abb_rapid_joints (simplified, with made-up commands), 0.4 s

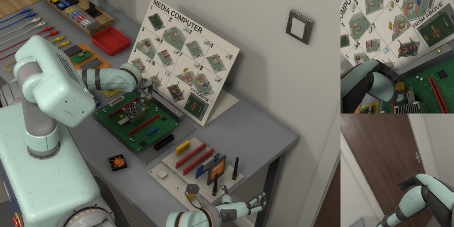R joints 1 14 -12 144 11 -72 111, 439 -176 257, 72 60 -34, 67 -73 11, 81, tips 13 -10 103, 18 89 104, 3 90 105. L joints 14 55 -17 108 50 -95 96, 458 413 63, 0 0 -100, -80 -60 0, 16, tips 14 -24 104, 17 -53 105, 3 -52 105. Torso joints 289. Base. Camera -85 -733 1306, 34 61 -72, 88 -48 1
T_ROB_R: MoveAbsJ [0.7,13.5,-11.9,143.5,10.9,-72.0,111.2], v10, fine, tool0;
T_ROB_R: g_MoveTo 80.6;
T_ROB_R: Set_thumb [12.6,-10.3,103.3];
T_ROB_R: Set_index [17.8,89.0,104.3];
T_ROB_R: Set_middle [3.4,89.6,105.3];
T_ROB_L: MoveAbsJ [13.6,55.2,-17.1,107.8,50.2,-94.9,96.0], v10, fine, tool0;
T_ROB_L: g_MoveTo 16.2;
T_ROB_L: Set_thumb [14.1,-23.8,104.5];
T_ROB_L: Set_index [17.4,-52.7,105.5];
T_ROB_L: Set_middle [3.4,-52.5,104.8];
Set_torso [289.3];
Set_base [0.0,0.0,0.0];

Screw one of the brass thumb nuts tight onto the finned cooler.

T_ROB_R: MoveAbsJ [0.8,13.5,-11.9,143.3,10.9,-72.1,111.2], v10, fine, tool0;
T_ROB_L: MoveAbsJ [12.5,71.8,-23.3,99.2,78.6,-48.6,18.6], v200, fine, tool0;
T_ROB_L: g_MoveTo 1.7;
T_ROB_L: Set_thumb [12.5,-34.5,101.5];
T_ROB_L: Set_index [16.9,-44.2,102.9];
T_ROB_L: Set_middle [3.5,-49.2,103.6];
Set_base [-0.1,0.1,0.0];
